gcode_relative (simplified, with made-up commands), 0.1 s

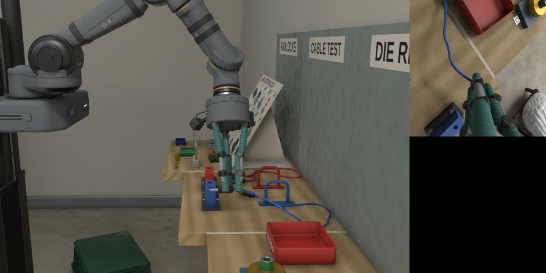R 567 -246 940, 3 -43 -90, 17 -89 43, 18. Camera 514 -1176 1252, 0 98 -21, 100 0 0

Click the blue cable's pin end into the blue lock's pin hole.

G91 G1 X-4.6 Y8.6 Z6.4 A-5.1 B-2.7 C-1.2 S0.0
